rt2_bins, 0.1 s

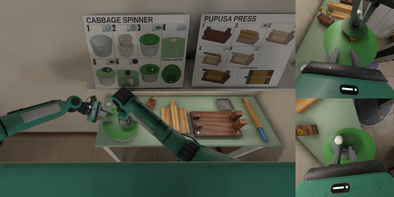R 469 111 1030, 2 0 -100, -97 25 -2, 26. L 493 223 1004, 2 -75 -67, -100 -2 0, 40. Base. Head 0 54. Camera 126 2 1703, 58 0 -81, 0 -100 0

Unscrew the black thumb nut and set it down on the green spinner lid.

0 128 128 128 128 128 128 254 128 128 128 128 128 128 162 128 128 128 128 128
